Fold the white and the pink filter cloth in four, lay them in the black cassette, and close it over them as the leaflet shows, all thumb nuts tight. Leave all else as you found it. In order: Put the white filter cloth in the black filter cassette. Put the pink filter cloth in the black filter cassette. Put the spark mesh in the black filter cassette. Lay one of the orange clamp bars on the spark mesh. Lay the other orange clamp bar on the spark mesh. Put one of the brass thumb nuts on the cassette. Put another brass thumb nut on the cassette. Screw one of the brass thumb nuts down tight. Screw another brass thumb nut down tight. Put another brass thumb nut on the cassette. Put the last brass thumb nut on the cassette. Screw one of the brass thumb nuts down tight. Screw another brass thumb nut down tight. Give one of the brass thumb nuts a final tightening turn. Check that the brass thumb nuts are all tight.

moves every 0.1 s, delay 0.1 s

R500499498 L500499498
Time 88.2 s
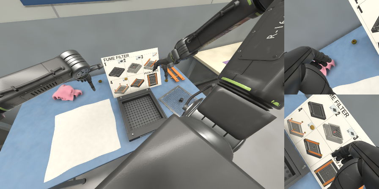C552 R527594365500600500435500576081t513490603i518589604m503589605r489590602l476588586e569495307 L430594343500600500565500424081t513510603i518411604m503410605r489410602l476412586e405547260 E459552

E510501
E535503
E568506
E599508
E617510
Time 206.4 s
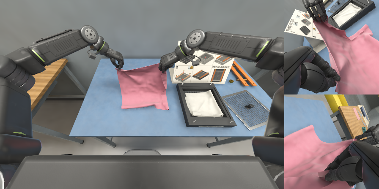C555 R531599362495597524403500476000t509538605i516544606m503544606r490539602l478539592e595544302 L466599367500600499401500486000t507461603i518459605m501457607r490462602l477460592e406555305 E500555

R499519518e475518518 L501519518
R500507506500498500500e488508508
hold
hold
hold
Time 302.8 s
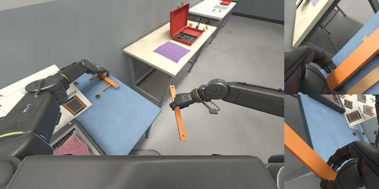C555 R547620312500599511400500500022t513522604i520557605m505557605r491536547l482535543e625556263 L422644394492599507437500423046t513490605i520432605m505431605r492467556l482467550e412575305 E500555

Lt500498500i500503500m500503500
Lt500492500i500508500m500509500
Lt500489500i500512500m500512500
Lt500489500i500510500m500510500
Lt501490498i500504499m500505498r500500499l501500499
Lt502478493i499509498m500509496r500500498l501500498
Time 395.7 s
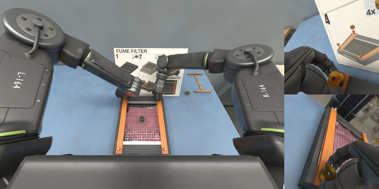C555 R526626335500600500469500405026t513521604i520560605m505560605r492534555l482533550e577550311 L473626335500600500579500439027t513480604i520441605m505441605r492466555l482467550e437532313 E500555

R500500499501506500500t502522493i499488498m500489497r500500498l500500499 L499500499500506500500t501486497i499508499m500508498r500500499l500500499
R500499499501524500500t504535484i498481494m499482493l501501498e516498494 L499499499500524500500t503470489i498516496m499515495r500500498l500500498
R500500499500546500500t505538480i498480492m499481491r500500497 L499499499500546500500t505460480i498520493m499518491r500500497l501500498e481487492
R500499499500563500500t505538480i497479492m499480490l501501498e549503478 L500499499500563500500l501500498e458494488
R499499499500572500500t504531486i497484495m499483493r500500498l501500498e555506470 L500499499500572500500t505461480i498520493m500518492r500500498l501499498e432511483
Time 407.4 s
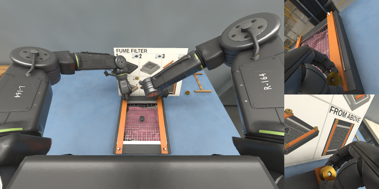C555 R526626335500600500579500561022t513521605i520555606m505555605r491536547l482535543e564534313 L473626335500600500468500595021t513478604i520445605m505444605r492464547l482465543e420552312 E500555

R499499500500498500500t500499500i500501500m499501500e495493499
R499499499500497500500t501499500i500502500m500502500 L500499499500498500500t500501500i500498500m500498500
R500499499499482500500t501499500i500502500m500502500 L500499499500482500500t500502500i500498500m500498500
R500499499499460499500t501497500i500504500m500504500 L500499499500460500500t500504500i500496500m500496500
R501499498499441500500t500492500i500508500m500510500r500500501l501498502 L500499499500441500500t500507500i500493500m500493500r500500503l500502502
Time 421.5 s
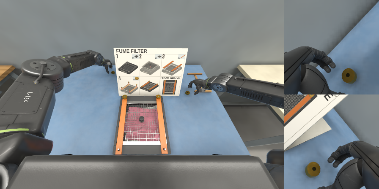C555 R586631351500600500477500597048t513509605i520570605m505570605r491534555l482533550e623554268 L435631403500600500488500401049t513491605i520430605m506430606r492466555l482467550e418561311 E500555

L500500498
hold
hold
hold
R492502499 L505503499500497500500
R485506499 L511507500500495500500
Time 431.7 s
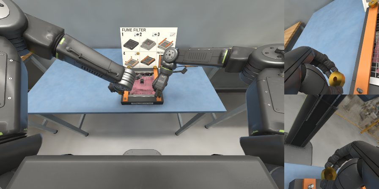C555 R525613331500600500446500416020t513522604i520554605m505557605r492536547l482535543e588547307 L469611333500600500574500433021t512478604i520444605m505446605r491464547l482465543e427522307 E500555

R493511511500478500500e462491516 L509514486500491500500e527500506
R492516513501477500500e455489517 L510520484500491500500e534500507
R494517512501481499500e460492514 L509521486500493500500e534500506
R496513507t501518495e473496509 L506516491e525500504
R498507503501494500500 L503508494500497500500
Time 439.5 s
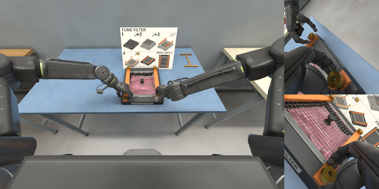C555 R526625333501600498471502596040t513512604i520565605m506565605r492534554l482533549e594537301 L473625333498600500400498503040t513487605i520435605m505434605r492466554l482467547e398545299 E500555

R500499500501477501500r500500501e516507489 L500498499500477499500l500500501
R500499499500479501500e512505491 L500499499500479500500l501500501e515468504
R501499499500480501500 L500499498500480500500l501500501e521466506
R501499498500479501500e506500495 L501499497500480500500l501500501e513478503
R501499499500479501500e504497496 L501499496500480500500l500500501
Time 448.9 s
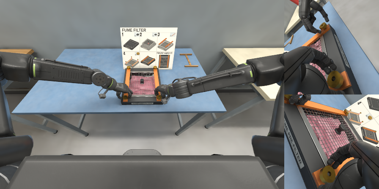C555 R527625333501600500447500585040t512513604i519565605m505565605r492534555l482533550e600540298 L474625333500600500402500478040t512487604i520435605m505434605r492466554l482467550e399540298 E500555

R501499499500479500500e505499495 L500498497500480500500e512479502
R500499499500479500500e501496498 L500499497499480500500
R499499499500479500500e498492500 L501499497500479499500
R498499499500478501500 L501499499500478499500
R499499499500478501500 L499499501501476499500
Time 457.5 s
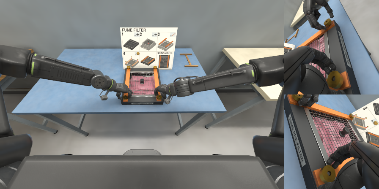C555 R527625333501600499439501579040t513513604i520565605m505565605r492534555l481534549e601540297 L473625333499600500405499468040t513487604i520435605m505435605r491466555l482467550e401534299 E500555

R500499499500479500500e501495498 L501499497500479499500
R499499499500478500500l500499501 L501499498500478499500
R499499499501478500500 L499499501501477499500
R500499499500478500500e479471508 L499499501501477500500
R501499500500478500500e480477508 L499499501501477500500
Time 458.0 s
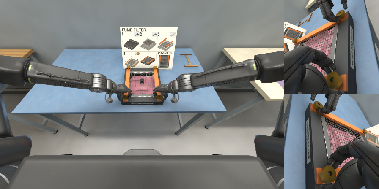C555 R527625333501600500418501557040t513513604i520565605m505565605r492533556l482533550e601537296 L474625332500600499418499443040t513487604i520435605m505435605r491466555l482467550e397540296 E500555

R501499501501478500500e493496504 L500499500501476500500
R499499502501472500500 L500499500501470500500
R499499500501464501500 L500499500501463500500
R500499498499457501500 L501499500501457500500
R501498497499447502500e511540498 L501499499501448500500e521518519
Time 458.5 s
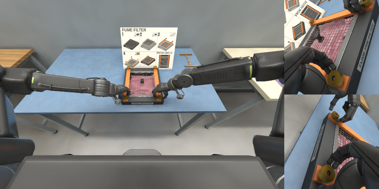C555 R527625334502600500403502524040t513513604i520565605m505565605r492533556l482533550e600538297 L474625333500600499447499415040t513487604i520435605m505435605r491466555l482467550e394550295 E500555

R501498497499437502500e489542514 L501499499501439500500e536509530
R499498498499429502500 L502500498500431500500e561480542
R498498498499425502500e460522531 L501499499501427500500e589446546
R499499498499424502500e447506533 L499498500501424502500e603431539
R499499498499424501500e438489534 L497497501502424504500e601436525
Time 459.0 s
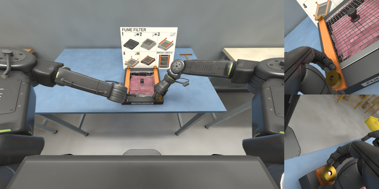C555 R527625333501600501426501433040t513513604i520565605m505565605r492533556l482533550e593554304 L475626332503600498538497408040t513487604i520435605m505435605r491466556l482467550e417543310 E500555

R499498498499440500500e446484526 L496496500502439504500e577457512
R498497499500462499500 L497496499502461503500e547476504
R499498500500482499500 L498496499
hold
hold
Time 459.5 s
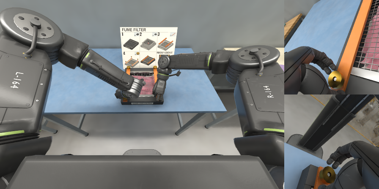C555 R527625333499600500470500405040t513513604i520565605m505565605r492533556l482533550e580550311 L474625332500600500580500440040t513487604i520435605m505435605r491466556l482467550e437532313 E500555

hold
R500500499t500501500i500499500m500499500 L500501499t500499500i500501500m500501500
R500501499500501500500t500507500i500494500m500494500 L499502499500501500500t500493500i500506500m500507500e505497500
R499501498500502500500t500506500i500495500 L499502499500502500500t500495500m500506500e505496500
Rt501511499i499496500m500496499r500500499l501500499 Lt501489499m500505499r500500499l500500499
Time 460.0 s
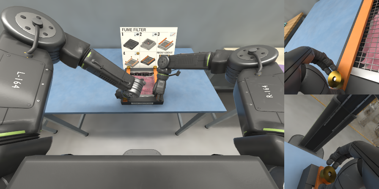C555 R527625333500600500470500405031t513517604i520561605m505561605r492533556l482533550e579550311 L473625332500600500580500440031t513482604i520439605m505440605r491466556l482467550e438531312 E500555

R500500499500502500500t500500501m500499500r500501500l501500500 L500499499500502500500t500499500i500501500m500502500r501500500l500501500
R500500499501506500500t500502500i500496500m500496500 L500499499500506500500t500497500i500504500m500504500r501500500
R500500499501524500500t500497501 L500499500500524500500t500503500r500500501
R500500499501546499500t500501500m500500501e532498485 L499500500500546500500i500502500m500499500e480488493
R500499499500563500500t501517495i499493498m500493497r500500498l500500499 L500500498500563500500t501484496i499506499m500506498r499500499l501499499e458495489
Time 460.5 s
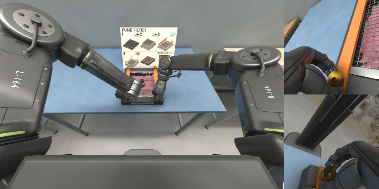C555 R527626333500600501451501413026t513519605i520557605m505559605r492534556l483533550e584551309 L474626333500600500566500425027t513482604i520443605m505443605r492466556l482468550e436529312 E500555

R501499499500572500500t503532487i498486495m499486494l500500498e549497471 L501500497499572500500t503468488i498513495m499513494r500500497l501500498e433511485
R500499499500575501500t505538481i497481493m499481491r500500497 L500499497500575499500t504459480i498518493m499518491l501500498e414527477
R499498500500574501500l501500498e541489470 L498499498500574499500t503463481m499518491r500500497l501500498e409534469
R498497500500561502500t505535482i497480492m499479490r500500498l501500498 L497499498502561499500i498520493m500520491l501500498e429531470
R499497501500546503500t504534483i497480493m499479491r500500498 L498498499502545499500t502466483i497519493r500500498l500500498e450523475
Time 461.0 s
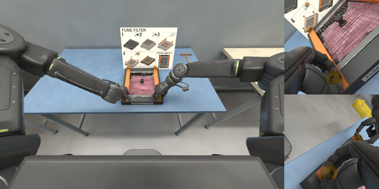C555 R527626333503600500401503490020t513525603i521556605m505558605r492534552l483533547e601546299 L474626333500600498477498403020t515476604i521444605m505443605r492466552l483467547e408536304 E500555

R499498501501533503500t504533484i497482493m500481492r500500498l500500498 L498499499502533499500t501469486i497518494m499519492r500500498l500500498e468515481
R500498501501527502500t502529487i497485495m501484494r500500498l500500498 L499499499501527499500t501473489i497513496m496515494r500500498l500500498e479511486
R500498501501525501500t501525490i497488496m500487495r500500498 L499499499500525499500t501479493i498509497m497512496r500500498e485506489
R500498501500524500500t500521493i497490497m499489496r500500498l500501498e479463506 L499499500500524499500t500485496i498507498m499509497r500500498l500499498e489502491
R501498500500523500500t499517495i498491498m499491497r500500498e484473504 L499500500500523500500t500489497i499506498m500508497r500499498e493499494
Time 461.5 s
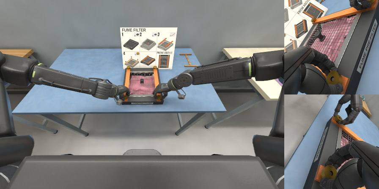C555 R526626333500600500404500527020t514524604i521556605m505557605r492534550l482533545e600538298 L474626333500600500443500418021t514477604i520444605m505443605r492467550l482467545e399540299 E500555

R500499499500522500500t499516495i498492498r500501498 L499500500500522500500t499490497m500507497e496496496
R500499499500522501500t498515496l500501499 L499500499500522500500t499488497i499508498m500509497l500499499e500492498
R500499500500523501500t498514496m500491497 L500500499500522500500t499481494i498512497m500513495r500499499e505487501
R500499501501523500500t500518494i499490497m500489496r499501499 L500499499500522500500t501472488i498517494m500517492e511481504
R501499502501523500500t502520493i499490497l500501500e519536490 L499500499500522500500t501470487m500517492e518474507
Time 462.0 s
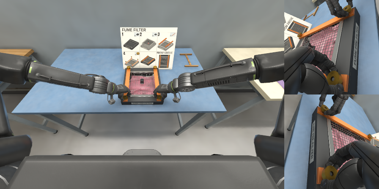C555 R526626333500600499416501554021t512523604i520556605m505558605r492535548l482534543e601537296 L474626332500600500421500439021t514477604i520444605m505443605r492465548l482465543e398538297 E500555

R501499502501523500500t502521492i499489496m500488495 L499499499500522500500t501474489i498514495m500516493r499499499l500499500e520477508
R502499501501523500500i498490497r500501499 L499499500500522500500
R501498501501524500500 L500499501500522500500m499517493e498508501
R501499501501524500500 L500499501500522499500t502476491i498513496m499516494r500499500
R501499501501524500500t500522492i498488496m500488495 L500499500500523499500t501477491m499515494
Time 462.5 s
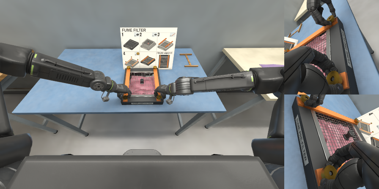C555 R526626333500600499436501577020t513524604i521556605m505558605r491536547l482535543e606549294 L473626333499600500406499465020t515476604i520444605m506443605r491464547l482464543e403532299 E500555

R501499501501523500500t500521492 L499499499500523499500t500478492i498512497m499514495
R501498501501523500500t500522492 L499499499500523499500t499479493i499511497m499513495
R501499501501526500500t500521492 L500499499500526499500t498482494i499510497m499512495
R501499501500539499500e479507518 L500500499499539500500t498483495m500511496e506531508
R501499500500555499500e462498531 L500500499499555500500t498485495i498509497
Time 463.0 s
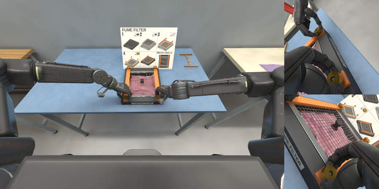C555 R526626333500600499470501595020t513523604i521555605m506557605r491536547l482535543e604555297 L474626333499600501400499503021t514477604i520444605m505443605r491464547l482464543e397548298 E500555

R500500500500567499500e437471543 L500500499499567499500t499484495m500511496e532525525
R501499500500573499500e412443545 L500500499499573499500t500482494m499512495
R502499500501575498500e400432537 L500499499499576499500t500479493i499511497m499514495e552508532
R504498500502573497500t503523491m499487495e405441524 L501499499499573499500t501477491i499512496m499515494e559494531
R504498499502555497500t504526490i497488496m499486495e431463512 L501499499498554499500t501475490i499513496
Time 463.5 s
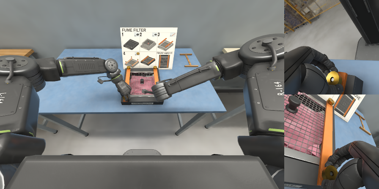C555 R526626333498600498550503586020t511523604i521555604m506558604r491536547l482535543e582543309 L473626333500600501436499576021t514477604i520445605m505443605r491464547l482464543e408554306 E500555

Rt504528489i497487496m499485495e460481504 Li498512496
R503498498 L502499499499514501500e516495506
Rt503528489i498488496m500487495 L502499498500505501500t501476491
Rt501525490i498489496m500489495 Lt499484495i499507498m501511496
Rt500522492i498491497m500490496 Lt499485495m501510496
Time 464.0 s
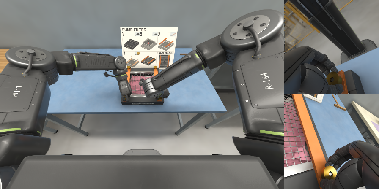C555 R527626333500600500579500561020t514523604i520555605m505556605r491536547l482535543e565533312 L474626332500600500468500595020t514477604i520445605m504444605r491464547l482464543e419551311 E500555

R502499498500500500500t500520493i498492497m499491496 Li499506498
Rt500519494i498492498m499492497 Lt499485496m500509497
Rt500518494i498493498 Lt499484495
Ri498492498m500492497 Lt499482494i499507498m500510496
L502499498m500511496
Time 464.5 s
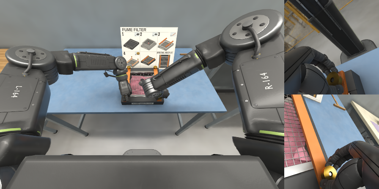C555 R527626333500600500579500561021t514522604i520555605m505557605r491536547l482535543e564533312 L474626332500600500468500595021t514478604i520445604m505444605r491464547l482464543e420551311 E500555

Rt500520493i499491497m500491496 L503498498t500479493i499508498m500512495
Lt500478493i499509498
Lt500477492m499513495
L503499498t501475490i498510496m499514494
Rt499521493 Lt501474490
Ri498491497 Lt501475491i498509497m499513495
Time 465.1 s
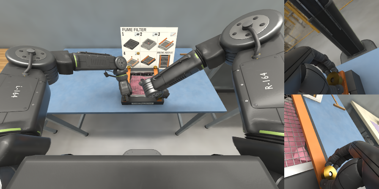C555 R527626333500600500579500561021t513523604i521555605m505557605r491536547l482535543e564533312 L474626332500600500468500595020t514478604i520446604m505444605r491464547l482464543e420551311 E500555

hold
Rt499513496i499494498m500494498 Lt500485496i499506499m500508497
Rt500502500i500499500m500499500e498497500 L503498498500499500500t500497500i500501500m501501500
R502499498500498500500t500499500i500501500m500501500 Lt500501500i500499500m501499500
R502499499500497500500t500499500i500502500m500502500 L503499498500498500500t500501500i500499500m500498500
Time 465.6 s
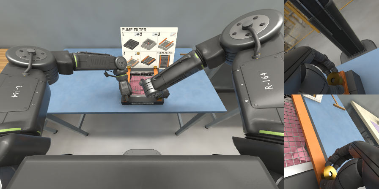C555 R527626333500600500579500561024t514520605i521556605m505557605r491536547l482535543e564532312 L474626332500600500467500595024t515480605i520445605m505443605r491464547l482464543e420551311 E500555

R501499499500489500500t499499500i500502500m500502500e502494498 L502499499500490500500t499501499i500498499m500498499
R501499499500468500500t499499500i500502500m500503500 L501499499500469500500t499501500i500497500m500497500
R501499499499448501500t499493499i500507500m500507500r500499502l500499502 L501499499500448500500t498506499i500492500m500493500r500501502l500501502e464498483
R500499498499433501500t498493499m500506500r500499503e552498486 L500498499500433500500t498507500i500492501r500502503e451499474
R500498497499426501500t498494499i499506500r500497504l501498504e575515480 L500498498500427500500t499505500r500502506l501502505
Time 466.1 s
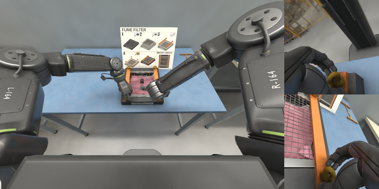C555 R527626334500600499546501589037t514514604i521563605m505564605r492535548l482534544e570529309 L474625332499600500430499572036t513486604i520437605m505437605r492465549l481465544e411550307 E500555

R500498497500423501500t499498500r500499505l500500503e589530472 L500498499500424499500t499501500m500498500l500501502e454490469
R501498498502429501500t500501500l500500503e582534468 L501497499500430498500l501502503
R502498499503445501500t500502501r500500503l500500502e562528471 L502497499500445498500r500500502l500501502e479482482
R502498499503460501500e540519478 L502497498500461497500r500500502l501501502
R501498499502471501500r500500502l500500501e526512484 L501498498500473498500
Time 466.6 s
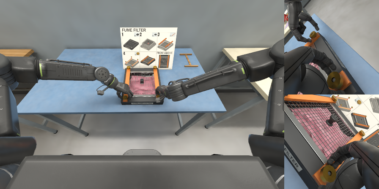C555 R526626333501600499467502594040t513513604i520565605m505565605r492534554l482534548e593537302 L474625333498600500400498499040t513487604i520435605m505435605r492466554l482468548e398545299 E500555

R500498500501477501500l500500501e518508488 L500499498500478499500r500500501l500500501
R500499500500479501500 L500499499501479500500
R500499500500480501500e508502493 L500499498500480500500e521464506
R501499499500480501500e506500495 L500498498500480500500e517474504
R500499498500479500500l501499500e504498496 L501499496499481500500e497501498
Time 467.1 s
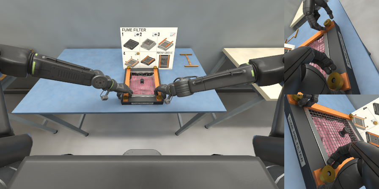C555 R527625333500600499437501578039t513513605i520565605m505565605r492534555l482534549e601540296 L474625333499600500406499466040t513487604i520435605m505435605r492466555l482468550e403532299 E500555

R500499499500479500500 L501499497500480499500e480524492
R499499499500478500500e494487502 L500500498500478499500
R498499499500478500500l500500501 L498499501501477500500
R499500499500478500500e480474508 L499499502501477500500
R501499500500479500500e481477507 L500498501501477500500
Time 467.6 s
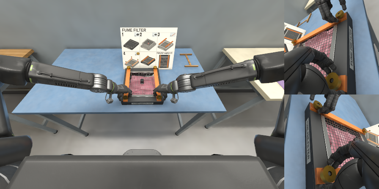C555 R527626333501600499419501558039t513513605i520565605m505565605r492534555l482533550e601537296 L474626332500600499418499443040t513487604i520435605m505435605r492466555l482468550e397540297 E500555

R501499501501479500500e491492504 L500499500501477500500
R499499501501473500500 L500499499501472500500
R499499500501465501500 L500499500501464500500
R500499498500458501500 L500499500501458500500
R501498497499449502500 L501499500501450500500e519517518
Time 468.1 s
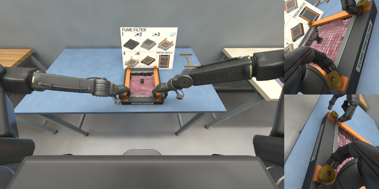C555 R527626334502600500402502520039t513513605i520565605m505565605r492534555l482533550e602543297 L474625332500600499450499414040t513487604i520435605m505435605r492466555l482468550e395551296 E500555

R501498497499440502500 L501499499501441500500e534510528
R500498498499431502500 L502499498501433500500e557485540
R499498498499426502500e459520528 L502500498501427500500e583452545
R499498498499424502500e449508533 L500499500501425501500e601433539
R499499498499423501500e439492534 L497498501502423503500e603436527
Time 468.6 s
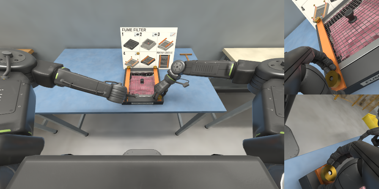C555 R527625333501600501423501436039t513513605i520565605m505565605r492534555l482533550e594554304 L475626332503600498534497406040t513487604i520435605m505435605r492466555l482468550e416544309 E500555

R499498498499435501500e443485528 L496496501502435504500e583451513
R498498499500457500500 L496496500502456503500e553473505
L498496499
L499497499500491501500
hold
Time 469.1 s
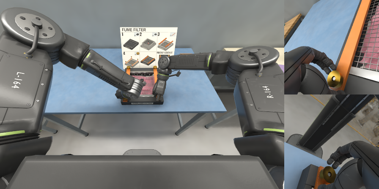C555 R526625333499600500470500405039t513513605i520565605m505565605r492534555l482533550e580550311 L474625332501600501580500440040t513487604i520435605m505435605r492466555l482468550e437532313 E500555

L500500499
R501500499500500499500
hold
R500499499
hold
L498500499
hold
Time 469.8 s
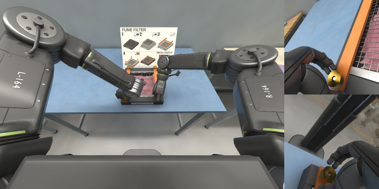C555 R527625333500600500470500404039t513513605i520565605m505565605r492534555l482533550e579550311 L474625332500600500581500441040t513487604i520435605m505435605r492466555l482468550e437532313 E500555

hold
hold
L499499499
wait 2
R499501499500501500500t500505500i500495500m500495500 L499500499t500495500i500505500m500504500
Rt500510500i500490500m500490500 L499501499500501500500t500489500i500510500m500510500
R499502499500502500500t500506499i500498500m500498499l500500499 L499502499500502500500t500494500i500502500m500502500
